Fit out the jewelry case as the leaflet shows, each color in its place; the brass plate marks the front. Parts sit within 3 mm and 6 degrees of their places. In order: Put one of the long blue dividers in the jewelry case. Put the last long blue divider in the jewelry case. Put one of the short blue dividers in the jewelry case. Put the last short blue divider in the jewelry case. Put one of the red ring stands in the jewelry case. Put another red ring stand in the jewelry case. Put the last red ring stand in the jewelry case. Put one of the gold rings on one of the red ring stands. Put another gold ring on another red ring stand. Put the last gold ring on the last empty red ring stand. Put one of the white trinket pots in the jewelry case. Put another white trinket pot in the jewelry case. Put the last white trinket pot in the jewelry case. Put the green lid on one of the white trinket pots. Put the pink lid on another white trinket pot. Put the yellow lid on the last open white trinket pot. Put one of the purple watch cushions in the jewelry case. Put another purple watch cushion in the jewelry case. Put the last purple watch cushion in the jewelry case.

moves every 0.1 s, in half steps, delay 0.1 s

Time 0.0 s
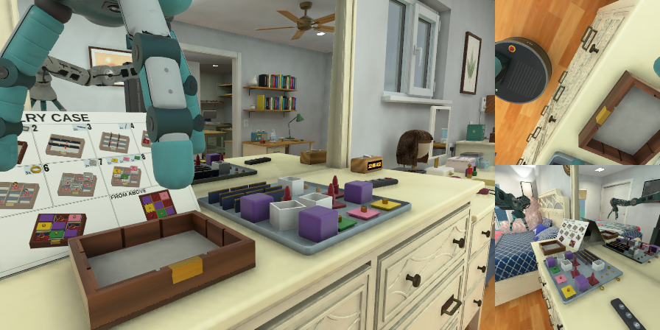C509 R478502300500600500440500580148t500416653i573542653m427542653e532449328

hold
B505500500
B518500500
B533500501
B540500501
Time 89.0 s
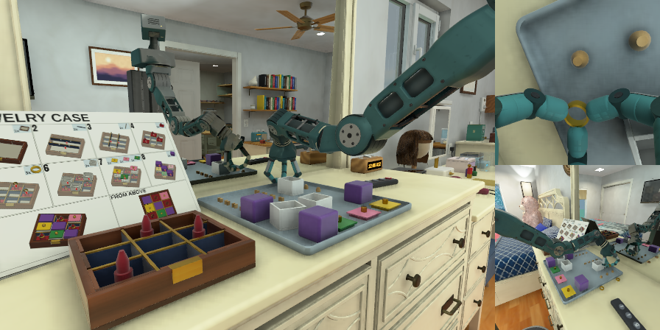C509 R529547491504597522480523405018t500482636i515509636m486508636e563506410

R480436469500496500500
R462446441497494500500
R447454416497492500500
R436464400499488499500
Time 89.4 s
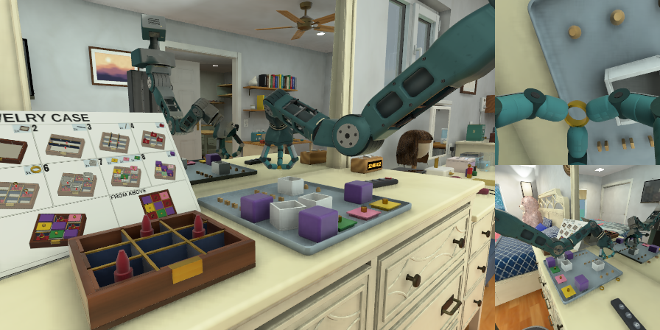C509 R524536483503598522484522404018t500482636i515509636m486508636e560506407

R430474391499486499500
R428482387497486500500
R428488387497486500500
R430492388496484499500
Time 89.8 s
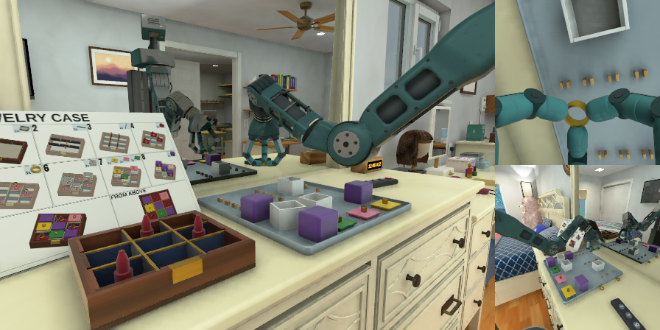C509 R509531460501598522493522403018t500482636i515509636m486508636e554510396

R427494388496484499500
R428496390497484500500
R428498390499484499500
R430500388499482499500
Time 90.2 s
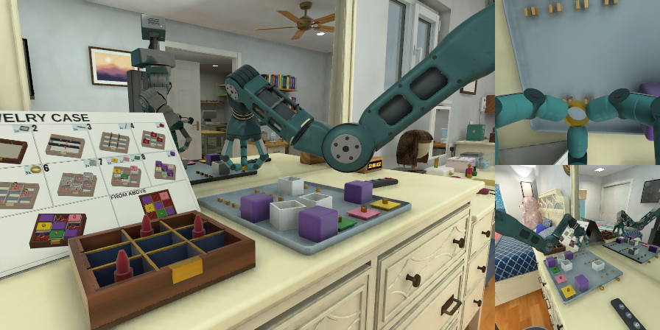C509 R494530437499598520505520402018t500482636i515509636m485508636e548510385

R428500387499482501500
R428500387499482501500
R430500388497484500500
R430502388497484500500
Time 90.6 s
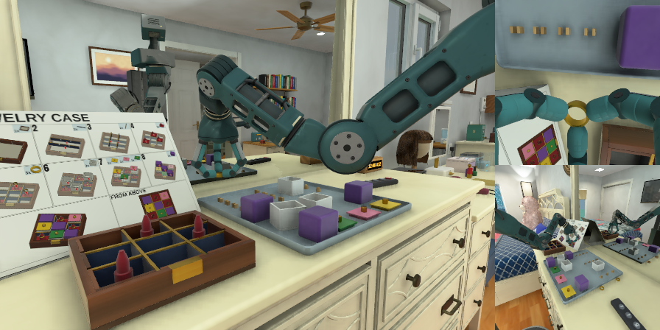C509 R479530413497598520517520403018t500482636i515509636m485508636e542509373

R428504390499484501500
R428506390500484500500
R430506391499486501500
R437508401499488501500
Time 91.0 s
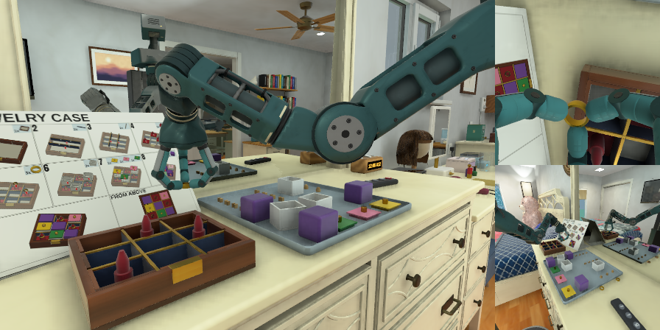C509 R464531390495598519528519406018t500481636i515509636m485508636e534503361

R447510416499490501500
R459514436499492501500
R472516454499494501500
R485518475
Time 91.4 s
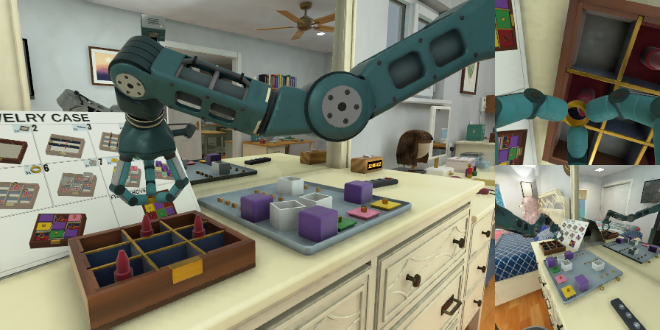C509 R454534373494598518534519408018t500481636i515509636m485508636e529493352

R494518492
hold
R500506503
hold
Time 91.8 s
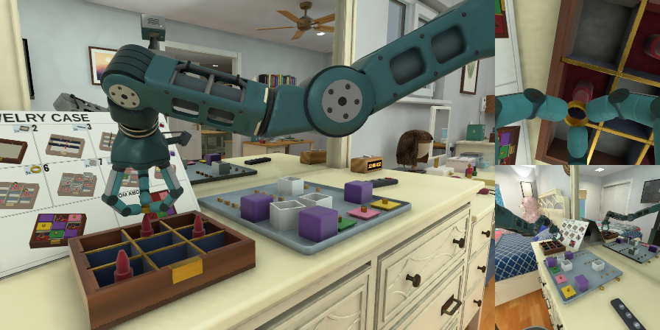C509 R453537371493598517535519408018t500481636i515509636m485508636e528492350

hold
R500504500
R501508499
R501514499
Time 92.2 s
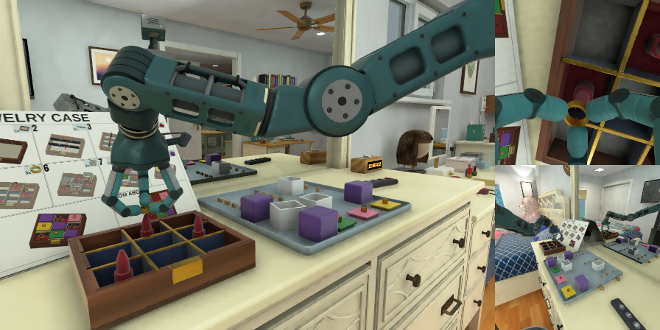C509 R452537371493598517535519408018t500481636i515509636m485508636e528492351

R500516500
R500520500
R500522500t500501499i497497497m504497497
R500522500
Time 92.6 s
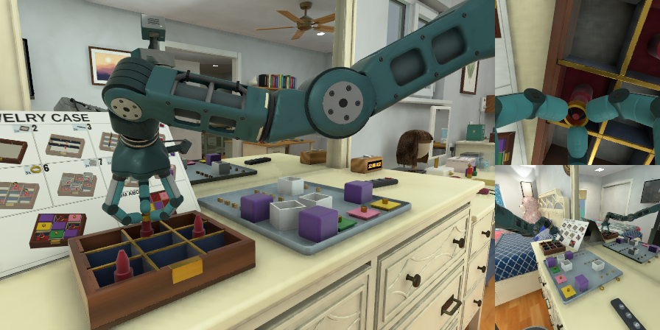C509 R453541371493598517535519408018t500481636i515509636m485508636e528492351

R500520500i497497497m504497497
R500514500i497497498m503497497
R500510500t500502499i497497498
Ri497497498
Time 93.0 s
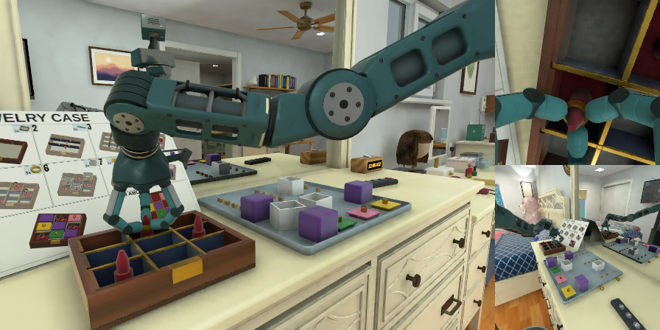C509 R452545371493598517535519408018t500481636i515508635m486508635e528493351

Ri497497498
Ri497497498m503497498
Ri497497498m503497498
Ri498498499m502498499
Rt500501500i499499500m501499500
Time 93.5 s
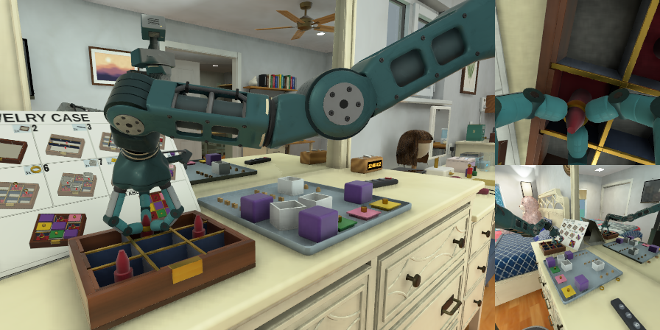C509 R452545371493598517535519408018t500481636i515508635m486508635e528493351

R500498500t500499500i501500500m499500500
R500496500t500498500i501501500m499501500
R500492500t500497500i502501500m498501500
R500482500t500496500i505503500m495503500
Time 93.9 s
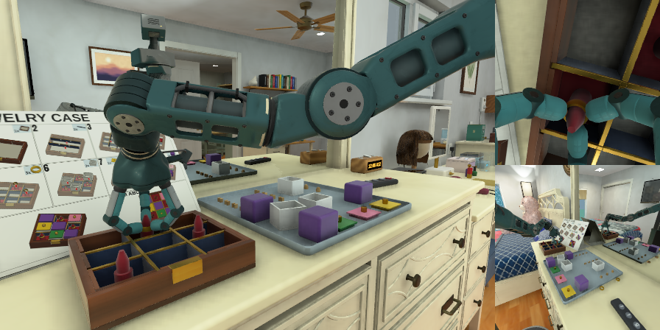C509 R452545371493598517535519408020t500480636i515509636m485509636e528493351

R500470500t500499500i503502500m497502500
R500456500t500495500i507504501m493504501
R501448501t500490501i510506502m489506502
R509456511500502500500t500487506i514508509m486508509
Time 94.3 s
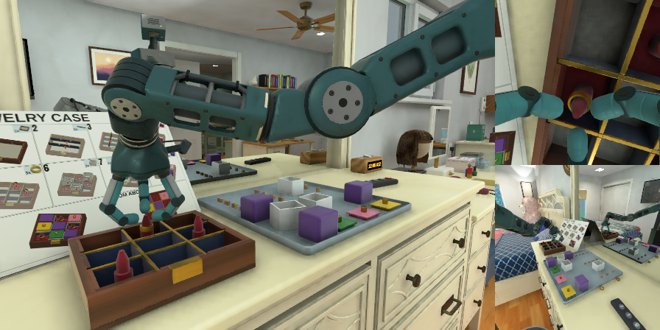C509 R452538371493598517535519408032t500475636i521512636m479512636e528492350

R518470525500504500500t500485515i516509516m484509516
R534482549499510501500t500484514i515508513m485508513
R548484571497516503500i510506507m490506507
R564488592496522502500
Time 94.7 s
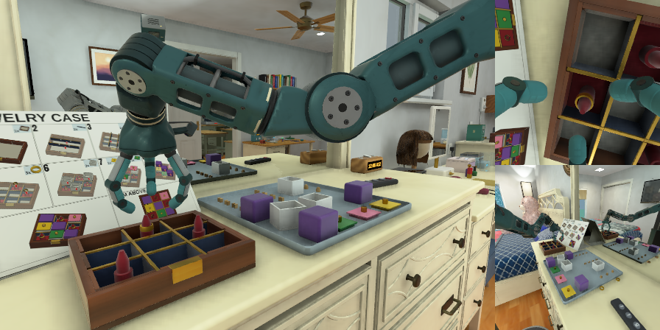C509 R457531378493598517530518406075t500455651i540523651m460523652e531497355

R573490600496524502500
R579494603496526502500t500498499
R583496601496526502500t500498500
R583496599496526502500
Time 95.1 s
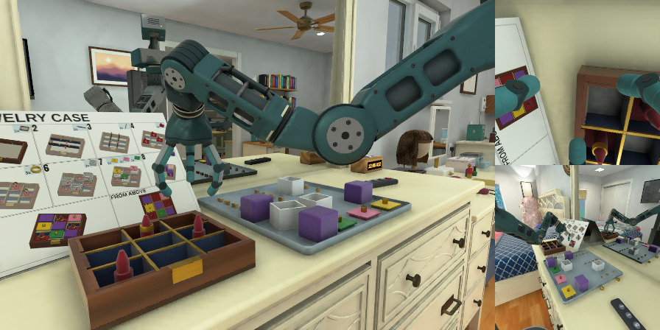C509 R470530396493599515515516402082t500452652i543525652m457525652e536504364

R584498597497528500500
R586498596497528500500
R587498594494528500500
R591498593496530502500
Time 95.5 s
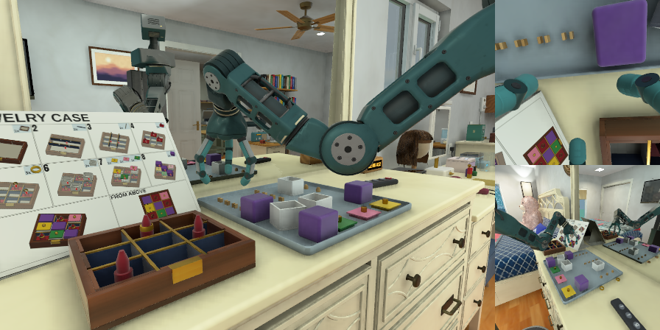C509 R488529416495599513495513401083t500450653i543525652m457525652e543510375

R593500591497530500500
R593500588497530500500
R594500587496532502500
R598500586496532502500
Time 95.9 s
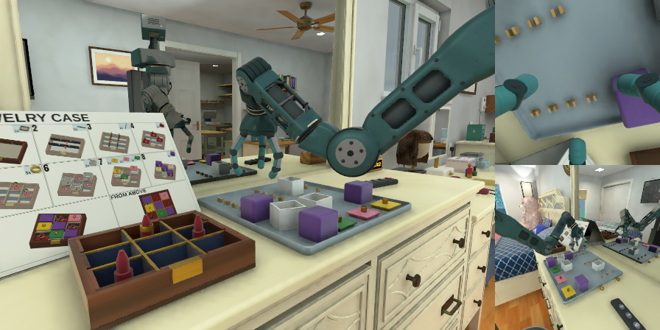C509 R507529435496599511474510404083t500450653i543525652m457525652e551513386

R598502583497532500500
R599502581497530500500
R601502580497530500500
R602502578497532500500
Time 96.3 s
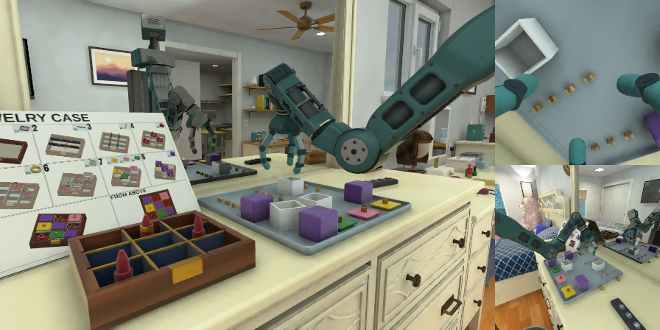C509 R528529453497600509453506412083t500450653i543525652m457525652e559513397

R604502577497532500500
R605504573497532500500
R605506573497530500500
R602508567499528499500
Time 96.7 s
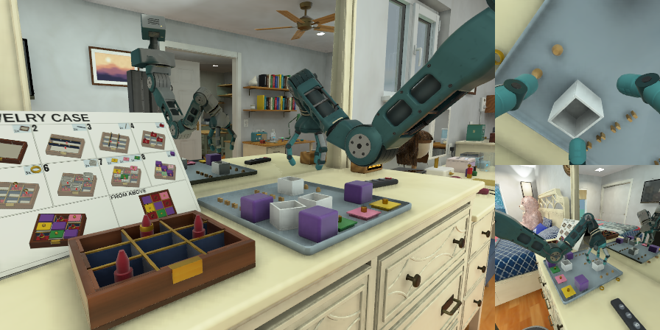C509 R549530469498600506434503425083t500450653i543525652m457525652e569511407

R596508562499526499500
R582510551499522499500
R566514538500518500500
R543520524500512500500
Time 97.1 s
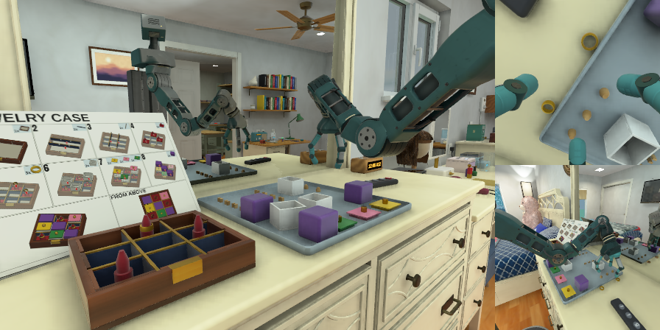C509 R569532482499600504421502439083t500450653i543525652m457525652e578508416

R523528514
R509542505501502499500
R503554500
R500546500
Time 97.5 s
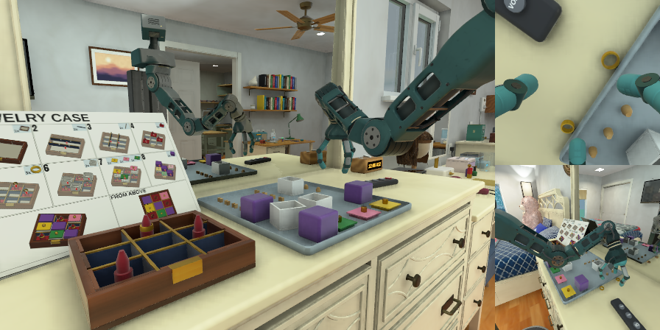C509 R576539485500600504418502443083t500450653i543525652m457525652e582510416

R500530500
R500514500
hold
hold
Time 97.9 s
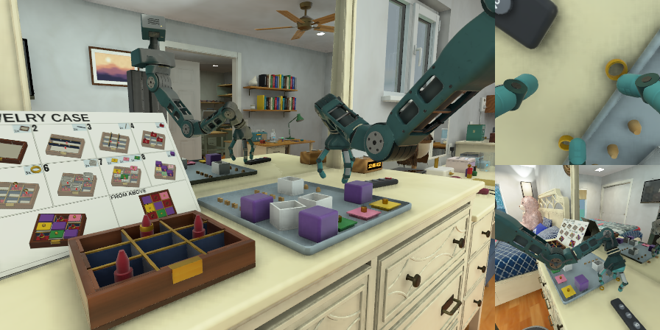C509 R576545485500600505418502443083t500450653i543525652m457525652e582511415

hold
R500514500
R501530501
R500534500
R500528500
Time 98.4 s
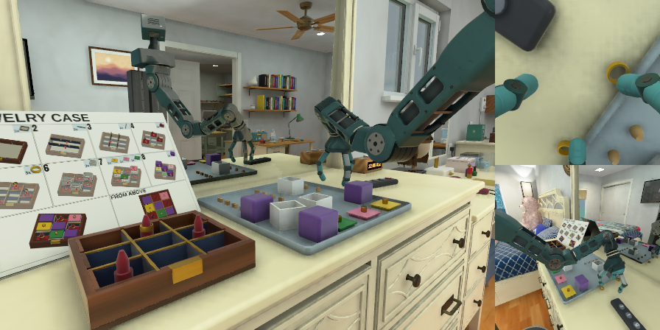C509 R576548485500600505418502443083t500450653i543525652m457525652e582512414

R500518500
R501510501
R502504504
R503502508
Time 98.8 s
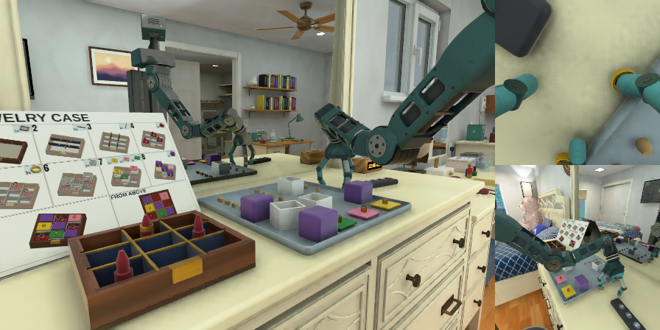C509 R576552486500600505418502443083t500450653i543525652m457525652e583513413

R506500517
R510500524
R513498529
R513500532
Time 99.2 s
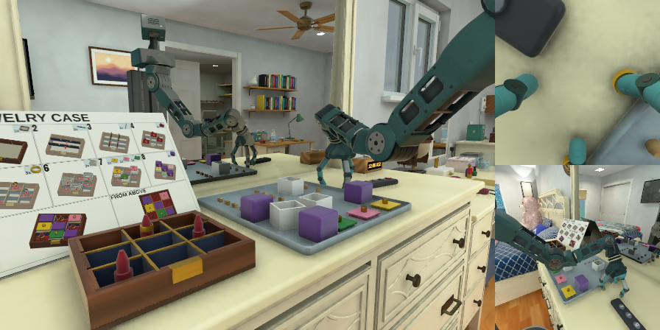C509 R577553489500600505418502443083t500450653i543525652m457525652e583511415

R512498531500500500500
R512500525
R509500520
R505500513
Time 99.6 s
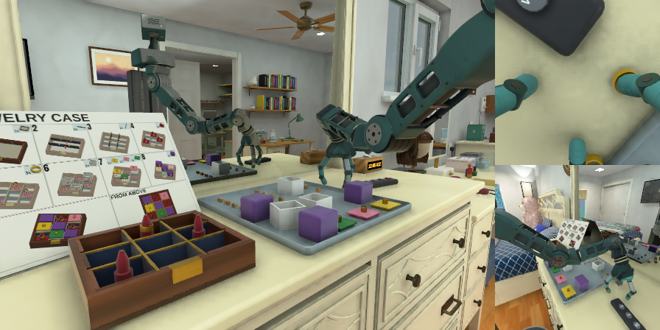C509 R580552495500600504418502443083t500450653i543525652m457525652e584506420

R503498506
R501500501
hold
hold
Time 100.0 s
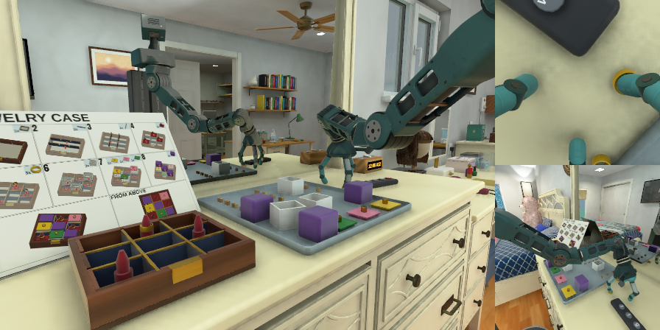C509 R581552497500600504418502443083t500450653i543525652m457525652e584505421

R500488500
R500474497500498500500
R500462492500492500500
R501462482497486500500t500503500i498499500m502499500
R502474463496472499500t500508496i493496497m507496496
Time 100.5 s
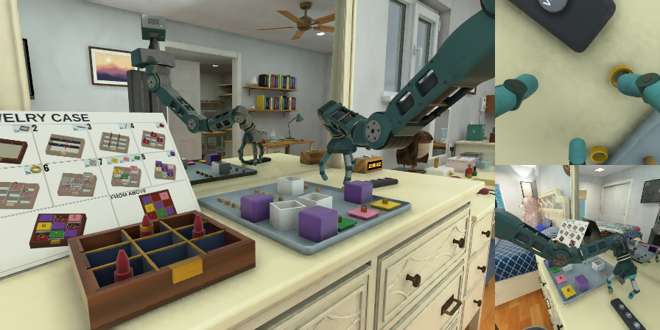C509 R581548496500600504419502441083t500450653i543525652m457525652e584505421

R503490450496462499500t500512490i490494491m510494490
R503506450496460499500t500511488i490494489m510494488
R503516459496468499500t500512488i490494487m510494488
R501522476496480499500t500510493i490494492m510494493
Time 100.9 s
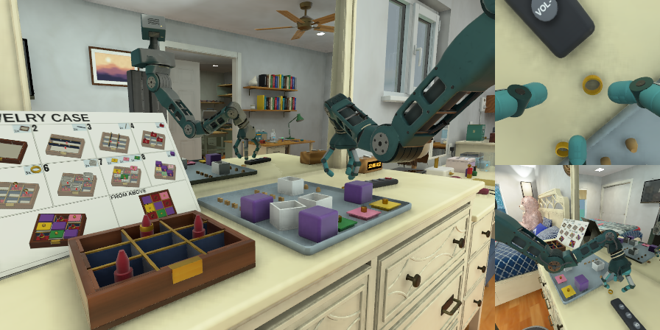C509 R581545486500600502437501422055t500464642i531518643m469518642e587515412

R501522490497492500500i491495496m508495497
Ri497498499m503498499
R500504500t500502500i497498500m503498500
Rt500503500
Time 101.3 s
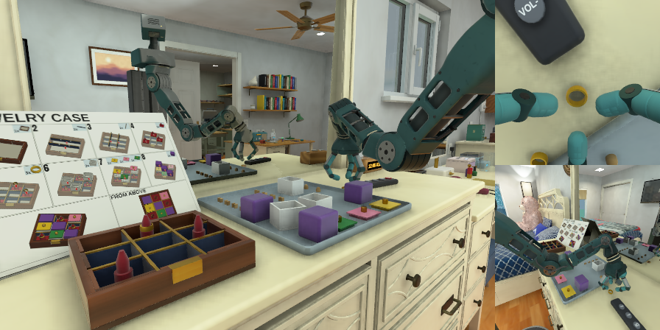C509 R581549484500600500442500418037t500473637i523513637m477513637e588516411

Rt500495502i496498498m504498498
R500504500t500502500i499500500m501500500
R499520501
R499536501
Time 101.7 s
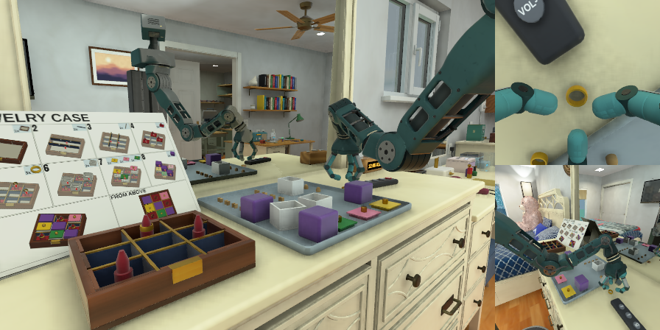C509 R581549484500600500442500418033t500473637i520512636m480512636e588516410

R500540500
R501536499t500502500i497499500m503498500
R500524500t500505500i495497500m505497500
R500512500
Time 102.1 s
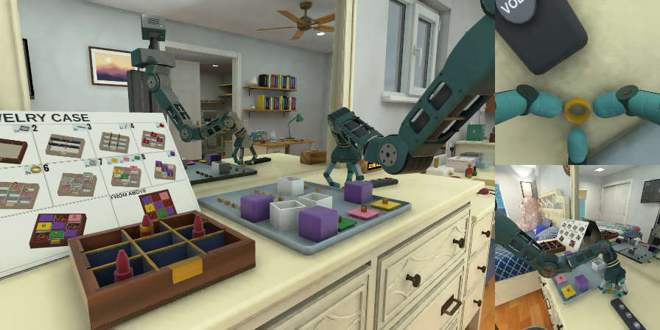C509 R581557484500600500442500418029t500477637i520511637m481511637e588518409

Rt500504500i495497500m505497500
Rt500504500i496497500m504497500
Rt500499499i499499499m501499499
Rt500501498i497498497m503498497
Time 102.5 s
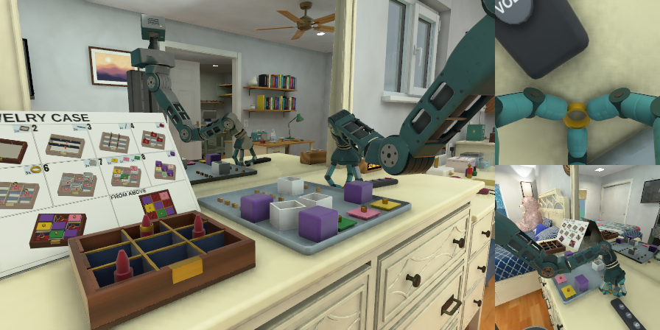C509 R581557484500600500442500418020t500481637i516509637m485509637e588518409

Rt500502498i496498497m504498497
hold
Rt500502499
hold
R500498500
R500488500
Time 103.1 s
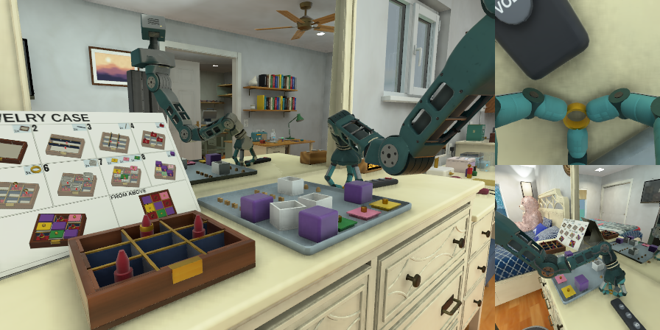C509 R581558484500600500442500418019t500481636i515509636m485508636e588518409

R499476499
R494456494500498500500
R484440488501496501500
R463432470503492503500t500501500i498498499m501499499
